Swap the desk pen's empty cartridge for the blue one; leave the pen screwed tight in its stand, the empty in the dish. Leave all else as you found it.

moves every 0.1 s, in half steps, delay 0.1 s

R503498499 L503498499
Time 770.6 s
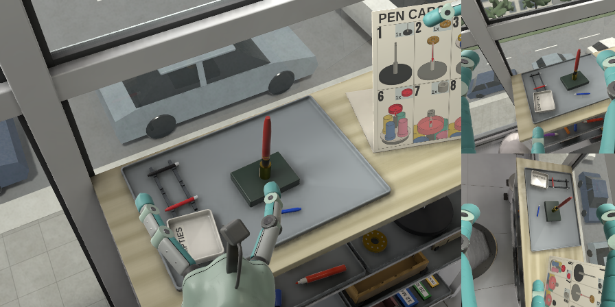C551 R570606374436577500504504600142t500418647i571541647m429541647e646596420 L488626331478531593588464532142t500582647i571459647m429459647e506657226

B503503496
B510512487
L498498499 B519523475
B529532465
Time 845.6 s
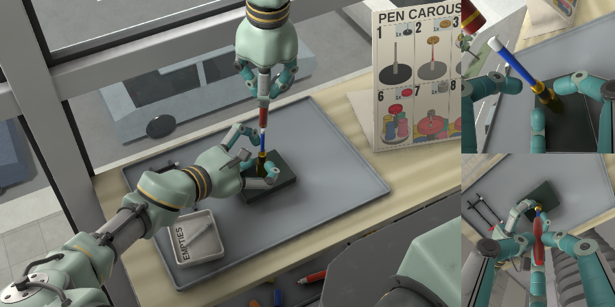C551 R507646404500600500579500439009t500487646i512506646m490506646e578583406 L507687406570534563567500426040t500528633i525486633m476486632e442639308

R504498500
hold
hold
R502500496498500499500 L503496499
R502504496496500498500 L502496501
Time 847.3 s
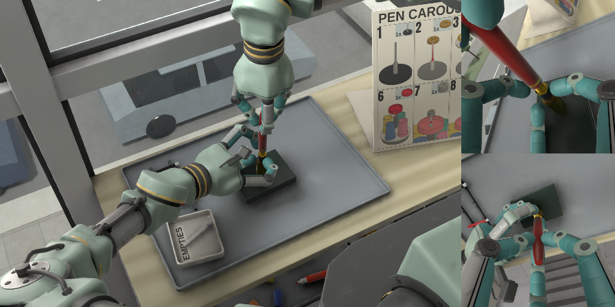C551 R507662404502600499596498471009t500487646i512506646m490505646e576592406 L507686407570534563567500426025t500524633i515491633m484490632e441636310

R503498497500364500500 Li495503500m504503500
R503498497500366500500 Li495503500m504502500
R505500498500366500500 Li495503500m504502500
R503500499500366500500 Li495503500m504502500
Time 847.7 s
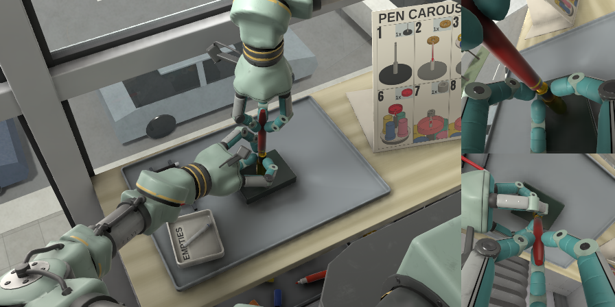C551 R507662404502600501583498555009t500487646i512506646m490505646e576589406 L507686407570534563567500426017t500525633i510494633m488493633e442636310

R503500499500364500500 Li495503500m504502500
R503500499500364500500 Li496503499m504502500
R505502498500364500500 Lm504503500
R504504500500366500500 Lm505503500
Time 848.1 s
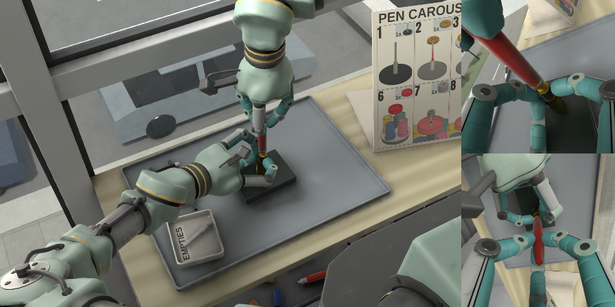C551 R507662404501600502510498599009t500487646i511507646m490505646e575585405 L507686407570534563567500426012t500525633i506496634m492495633e442636310

R504506500500366500500e502502501 Lt500492498i493504495m505503496
R503506499501372498500 Lt500484493i484509486m514508487
R503502499500412500500 Lt500478487i476513475m521512476
Lt500479486i475514472m523513474
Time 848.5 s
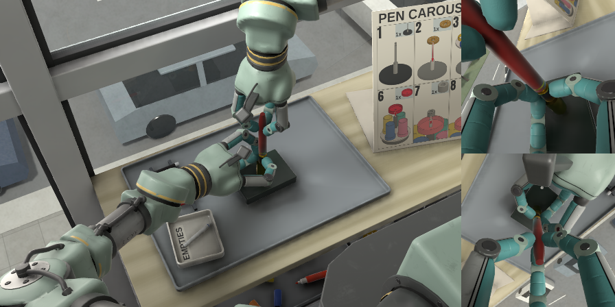C551 R507663404499600502433498574009t500487646i511507646m490505646e576584405 L507686407570534563567500425007t500521633i505497633m494496633e442636310

Lt500479486i475515473
R503496497500500500500i482487488m519490488 Lm523514475
hold
R503496499500508500500
R503496499500548500500
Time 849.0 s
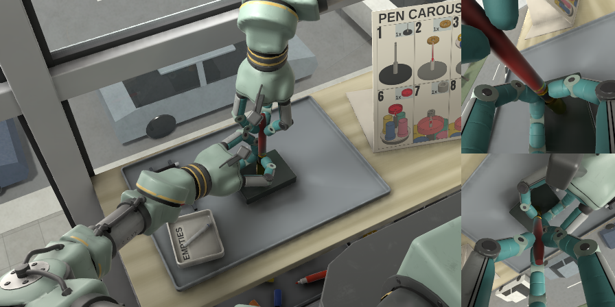C551 R507664404499600502427498568009t500487646i511507646m490505646e576584405 L507686407570534563567500426006t500521633i505497633m495496633e441636310

R503496499500592500500
R503496499500622500500
R503496499500632500500
R503496499501634503500
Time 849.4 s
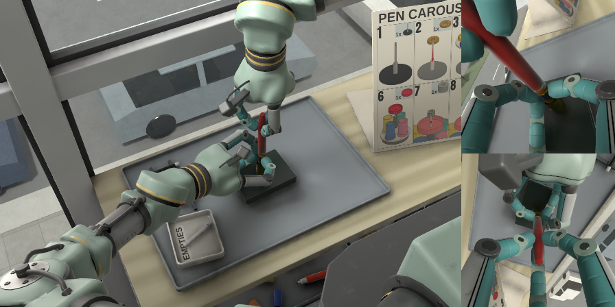C551 R507663404501600502477498597009t500487646i512506646m490506646e575585405 L507686407570534563567500426006t500520632i505496633m495495633e441636310

R503496497501634503500e497526503
R503496497502632501500
R503496499500632500500
R503498499500632500500
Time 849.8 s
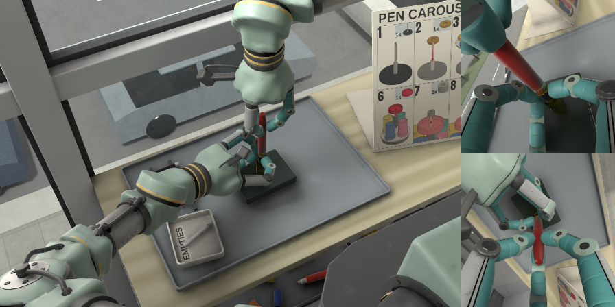C551 R507663404502600502559497581009t500487646i512505646m491506646e575588406 L507686407570534563567500426006t500520632i505496633m495495633e441636310

R503496499499634502500
R503496499501634503500
R504496500500632500500
R504496500500632500500t501515492i480490487m517488488
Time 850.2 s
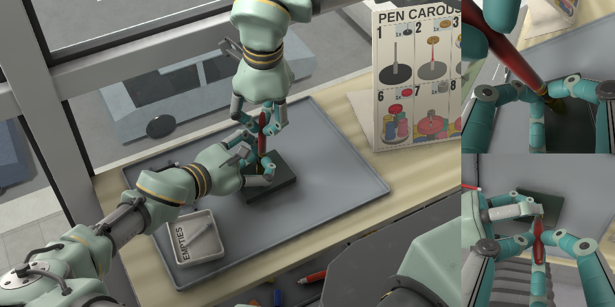C551 R507664404502600500600498508009t500487646i512505646m491506646e576591406 L507686407570534563567500426006t500520632i505496633m495495633e442636310

R503496499500632500500
R503496499502634501500e503530503 Li475515472
R503496499502634501500
R503496497499632502500
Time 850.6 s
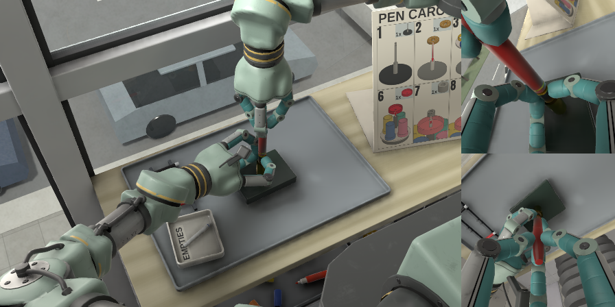C551 R507664404501600498571497429009t500487646i512505646m491506646e577595407 L507686407570534563567500426006t500520632i505496633m495495633e441636310

R503496497499632502500
R503496499500632500500
R504496500500634500500
R503496499500634500500t501515492i480491488m516488488
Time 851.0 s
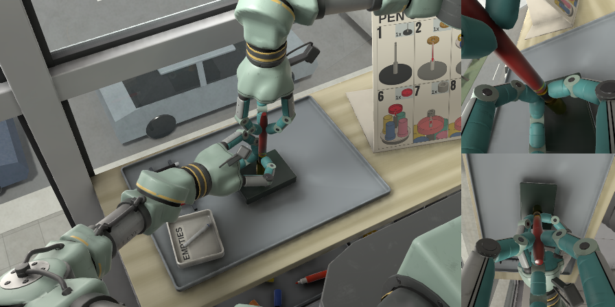C551 R507664404499600498493497400009t500487646i512505646m491506646e578601407 L507686407570534563567500426006t500520632i505497633m495496633e441636310

R503496497500632500500e503538497
R503496497500632500500
R503496497502632501500
R503496499502634501500
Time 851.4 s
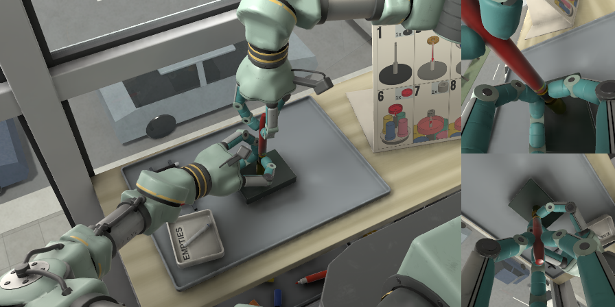C551 R507664404498600499419498441009t500487646i512505646m491506646e579607407 L507686407570534563567500426006t500520632i505497633m495496633e441636310

R503496497500632500500
R503496497499632502500
R503496499500624500500t501512494i484493491m512490491
R503496499500578500500t500504498i494498497m504497497
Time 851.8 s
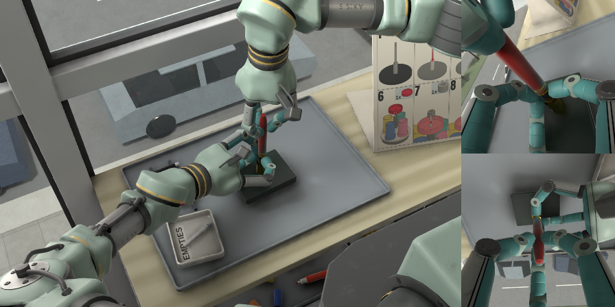C551 R507664404498600501403498522009t500487646i512506646m491506646e579613406 L507686407570534563567500426006t500520632i505497633m495496633e442636310

R503496499500518500500t500499500i501500500m499500500
R503496497502448501500t500498500i502501500m499501500
R503496499503400499500t500497500i503501500m498501500
R503496499503372497500t500496500i503502500m497502500
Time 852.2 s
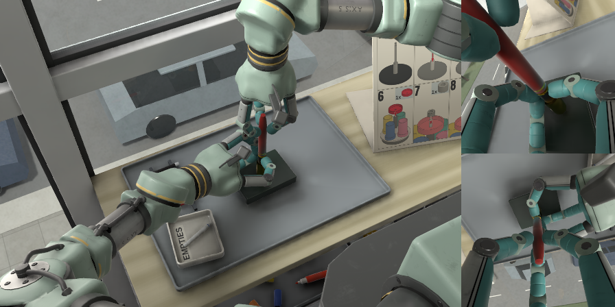C551 R507664404498600502403498525013t500485646i514507647m488506647e578614406 L507686407570534563567500426006t500520633i505497633m495496633e442636310

R503498499502366496500t500494500i505503500m493505500
R504498500502366496500t500496500m494504500e497474503
R504498500502366496500i502502500
R503498499503364499500t500499500
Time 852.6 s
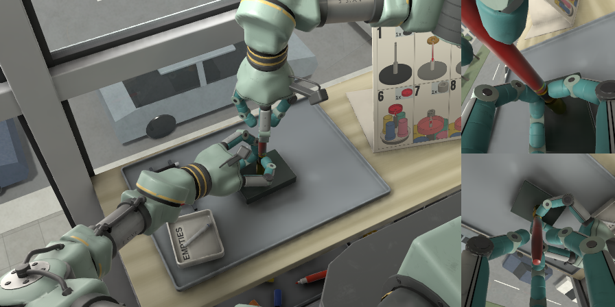C551 R507663404499600502418500443025t500479646i518509646m482510647e579608407 L507686407570534563567500426006t500520632i505497633m495496633e442636310

R503498499503364499500i500501500
R503496499502366496500
R503496499502366496500
R503498499503366497500
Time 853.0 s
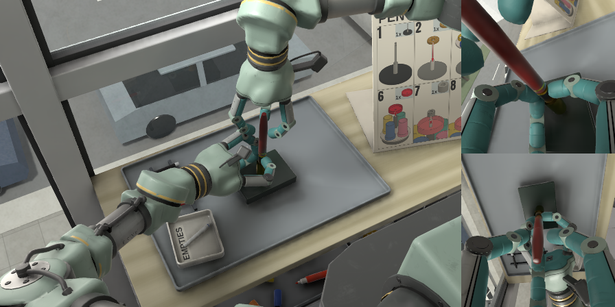C551 R507663404499600502492502400027t500479646i518510646m481511647e579602407 L507686407570534563567500426006t500520632i505497633m495496633e442636310

R504498500503364499500
R505498498501364498500
R503496499502364496500
R503496499503366497500
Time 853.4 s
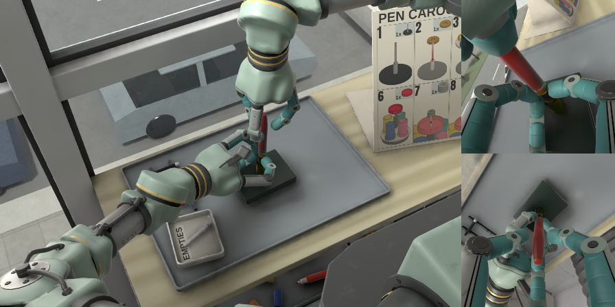C551 R507664404498600501572502430027t500479646i518511646m481511647e579596408 L507686407570534563567500426006t500520632i505497633m495496633e442636310

R503496499503366497500e493486497
R503498497501366498500
R503498499501364498500
R504498500502364496500
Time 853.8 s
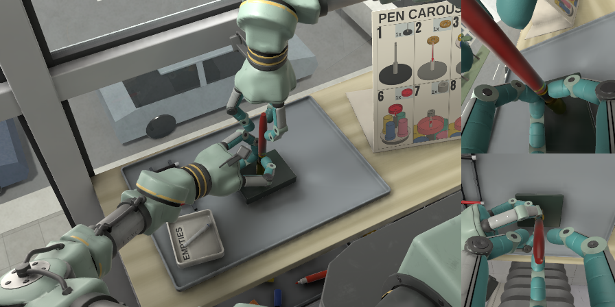C551 R507663404498600502599501510027t500479646i518511646m481511647e578592407 L507686407570534563567500426006t500520633i505497633m495496633e442636310

R503496499503364497500
R503496499503366497500
R503498497501366498500
R503498497501366498500
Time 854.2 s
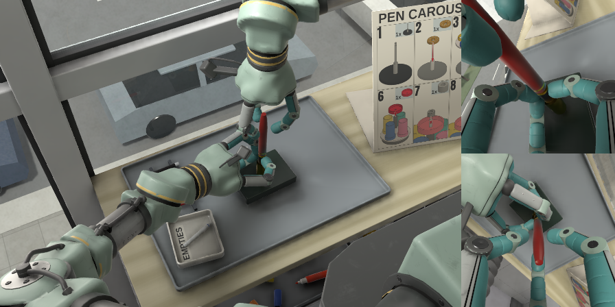C551 R507663404499600502556499583027t500479646i518511646m481511647e577588406 L507686407570534563567500426006t500520632i505497633m495496633e442636310

R503498499501364498500
R503498499503364497500
R504496500503364497500
R503496499503366497500
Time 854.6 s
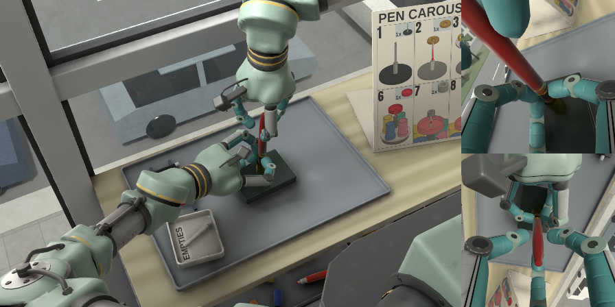C551 R507664404498600502471498596027t500479646i518511647m481511647e576584406 L507686407570534563567500426006t500520632i505497633m495496633e442636310

R504498500502374496500e497498497
R503498499501414498500
hold
R503496499500490500500
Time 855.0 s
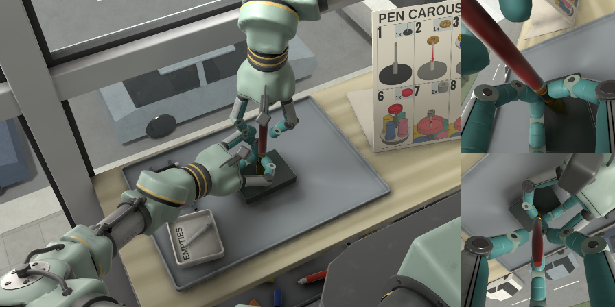C551 R507664404498600502417498555027t500479646i518511647m481511647e576583405 L507686407570534563567500426006t500520632i505497633m495496633e442636310

hold
hold
R503498499500508500500t500504500i497498500m504498500
R503498499500522500500i496498500
R503498499499562502500t500505500i496498500m504497500
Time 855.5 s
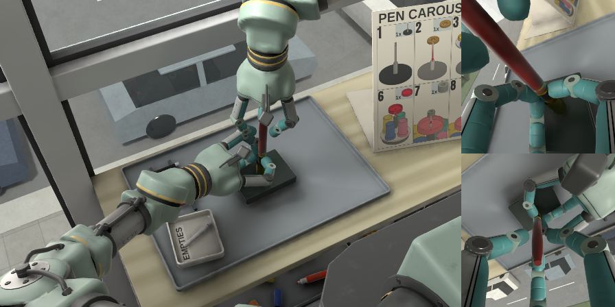C551 R507664404498600502416498555026t500479646i518510647m482511647e576583405 L507686407570534563567500426006t500520633i505497633m495496633e442636310

R503498497498600504500t500505500i496498500m504497500
R505498498498626504500t500504500i496497500m504497500
R504496500498634504500t500505500i496497500m505498500
R503496499498636504500t500503500i496497500m501500500
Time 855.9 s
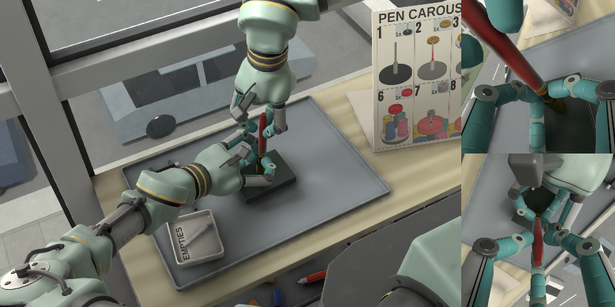C551 R507664404498600502457498590014t500485647i513508647m486508647e576584405 L507686407570534563567500426006t500520632i505497633m495496633e442636310

R503498499498636504500t500501499i499500499m501499499
R503498499497636503500t500504497i494497496m506495496
R503498499497636503500t500508495i489494493m512491493e505526504
R503498499498634504500t500511495i486492492m515490492
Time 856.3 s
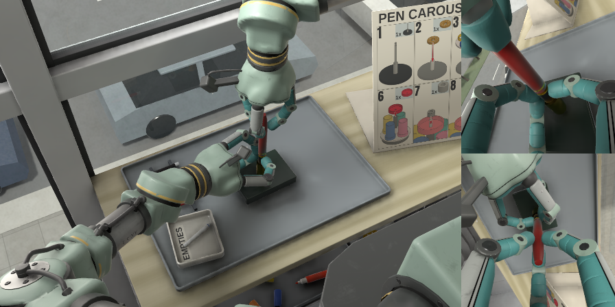C551 R507664404498600502543499590012t500486646i512507647m488508647e577586406 L507686407570534563567500426006t500520632i505497633m495496633e442636310

R503498497498634504500m514491492
R503496497498634504500i487494493
R503496497498636504500
R503496499498636504500m513491492
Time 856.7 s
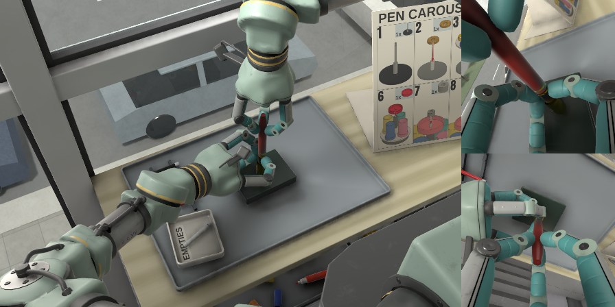C551 R507664404498600502597501525010t500487646i511506646m489507646e578590407 L507686407570534563567500426006t500520632i505497633m495496633e442636310

R503496499498636504500
R503498499497634503500
R503498499497634503500e499532502
R503496499498636504500
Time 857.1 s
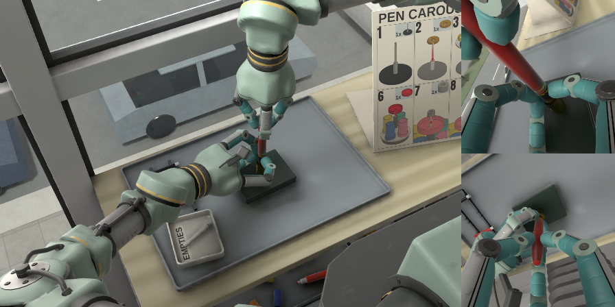C551 R507664404498600502581503442010t500487646i511506646m489507646e578594407 L507686407570534563567500426006t500520632i505497633m495496633e442636310

R503496499498636504500
R503496499498636504500
R503498499497634503500
R503498499497634503500
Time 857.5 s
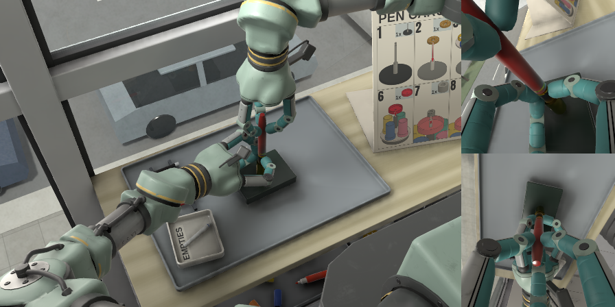C551 R507664404498600502507502400010t500487646i511506646m489507647e579600408 L507686407570534563567500426006t500520632i505496633m495496633e441636310

R503498499498634504500e495538496
R503496499498636504500
R503496497498636504500
R503496497497636503500m512490492
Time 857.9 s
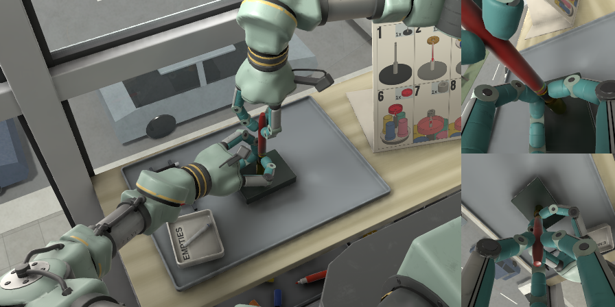C551 R507664404498600502428500431010t500487646i511506646m489507647e579606407 L507686407570534563567500426006t500520632i505496633m495495633e441636310

R503498499497634503500
R503496499498634504500
R503498499499626502500t500508496i491496495m510492494e492540488
R503496499499578502500t500503499i497498499m503497499
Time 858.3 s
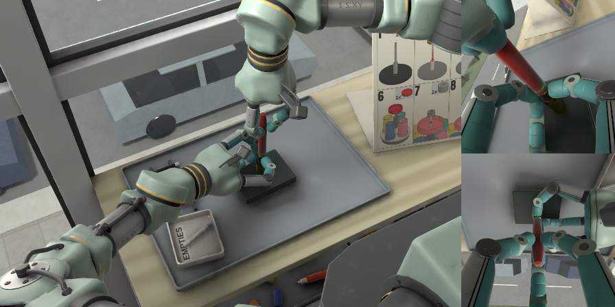C551 R507664404498600502401498511010t500487646i511506646m488507647e579612406 L507686407570534563567500426006t500520632i505496633m495495633e441636310

R503496499500518500500t500499500i501500500m499500500
R503496499500448500500t500498500i502501500m498501500
R503498499503400499500t500497499i503502499m497502499
R503498499503374499500t500496499i504502499m497502499
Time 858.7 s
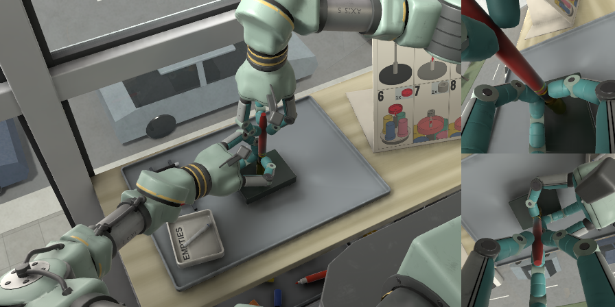C551 R507664404498600502406498533013t500485647i512506646m487507647e578615405 L507686407570534563567500426006t500520632i505496633m495495633e442636310

R503498499503366497500i503502500
R504498500502366496500t500498500
R504498500502366496500i501501501
R504496500502366496500i501501501
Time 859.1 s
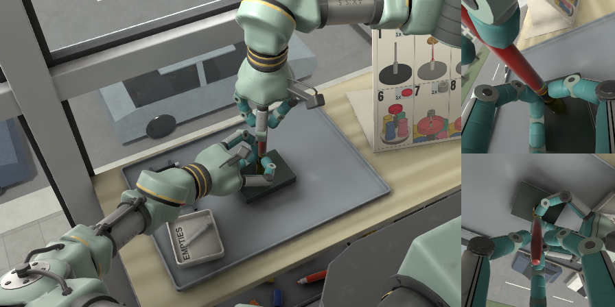C551 R507664404498600502412500452020t500481646i515508646m484509646e579608407 L507686407570534563567500426006t500520632i505496633m495495633e442636310

R503496497503364497500t500499501
R503496499503364499500i501501500
R503498499501364498500e494478500
R503498499502366496500
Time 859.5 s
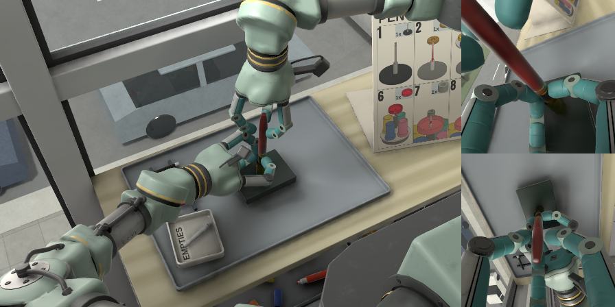C551 R507664404498600502481502402022t500481647i516509647m484509646e579601408 L507686407570534563567500426006t500520632i505496633m495495633e442636310

R503498497502366496500
R503496497503366497500
R503496499503364499500
R503496499501364498500
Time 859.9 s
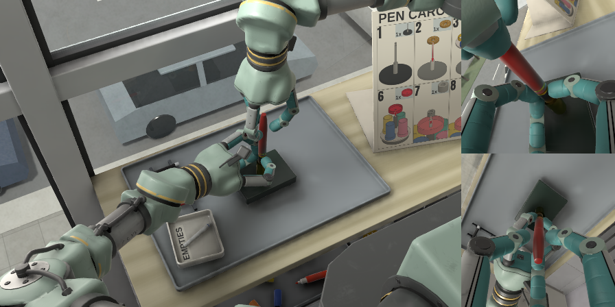C551 R507664404499600502563502423022t500480647i517510646m484509646e578596407 L507686407570534563567500426006t500520632i505496633m495496633e441636310

R503498499502366496500
R504498500503366497500
R503498497503364497500
R503496497501364498500e494492498
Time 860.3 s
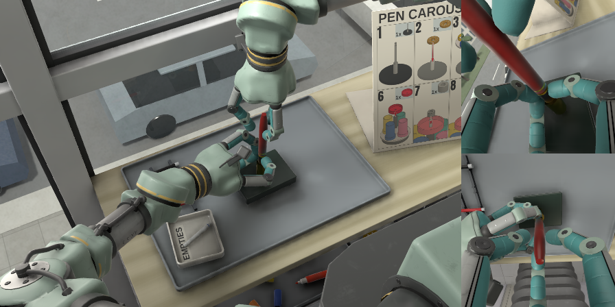C551 R507664404499600502600501499022t500480647i517510646m484509646e577591407 L507686407570534563567500426006t500520632i505496633m495495633e441636310

R503496499501364498500
R504498500502366496500
R504498500503366497500
R503498497503366497500
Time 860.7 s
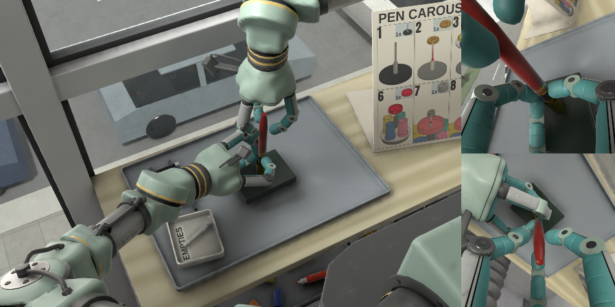C551 R507664404498600502564500577022t500480647i517510646m484509646e577588407 L507686407570534563567500426006t500520632i505496633m495495633e442636310

R503498499501364498500
R503496499502364496500
R503496499502364496500
R503498499503366497500
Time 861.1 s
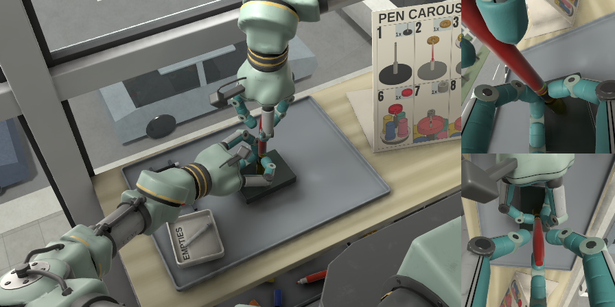C551 R507664404498600502482498598022t500480647i517510646m484509646e576585406 L507686407570534563567500426006t500520632i505496633m495495633e442636310

R503498499501374498500
R503496499501414498500
hold
R503498499500490500500
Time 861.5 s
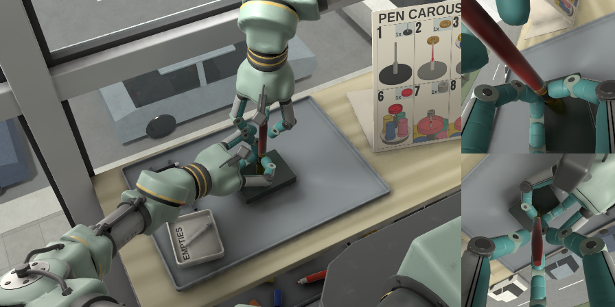C551 R507664404498600502418498558022t500480647i517510646m484509646e576582405 L507686407570534563567500426006t500520632i505496633m495495633e442636310

hold
hold
R505498498500508500500t500505499i497498500m503498500
R505498498500522500500i496498500m504498500
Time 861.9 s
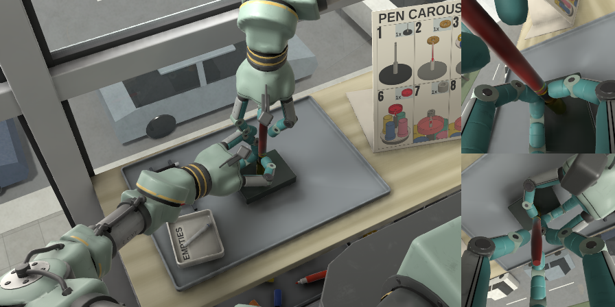C551 R507664404498600502416498554022t500480647i517510646m484509646e576582405 L507686407570534563567500426006t500520632i505496633m495495633e442636310

R503498497499562502500t500505500
R503498499498602504500t500504500i496498500m504498500
R503498499498626504500t500504500i496498500m504497500e500522504
R504498500498632504500t500499500i496498500m500499500
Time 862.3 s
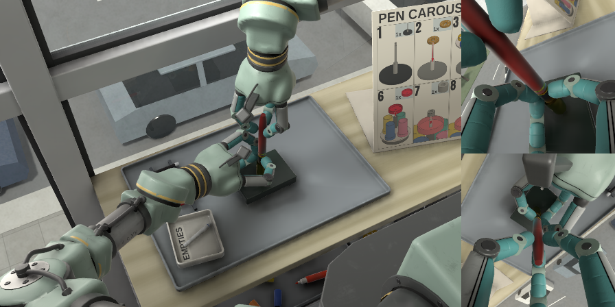C551 R507664404498600502448498586013t500486647i513507646m488508647e576583405 L507686407570534563567500426006t500520632i505496633m495495633e442636310

R503498499498634504500t500502499i498499499m502498499
R503498499498636504500t500506497i493496496m507495496
R503498499497636503500t500511495i489494493m513492493
R503498499497636503500t500511494i488492492m514491491
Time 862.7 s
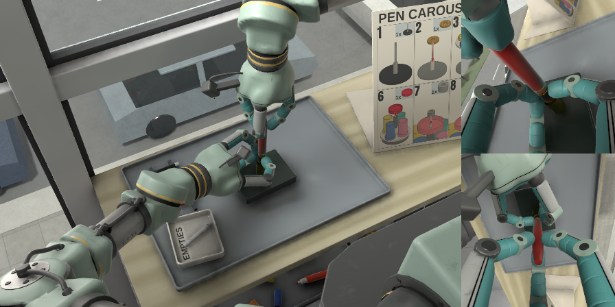C551 R507664404498600502532499595011t500487646i511507646m488507647e577586406 L507686407570534563567500426006t500520632i505496633m495495633e442636310

R503498497498636504500t500511495
R503498497498636504500t500510495i488493493m513492492
R503496497498634504500
R503496499498634504500e501528503
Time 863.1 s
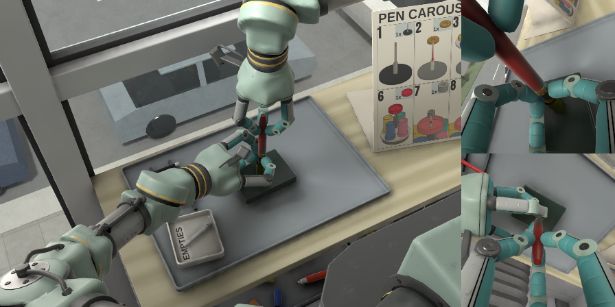C551 R507664404498600502593501535009t500487646i511506646m489507646e577589407 L507686407570534563567500426006t500520632i505496633m495495633e442636310

R503496499498634504500
R503498499498636504500
R503498499497636503500
R503496499497636503500
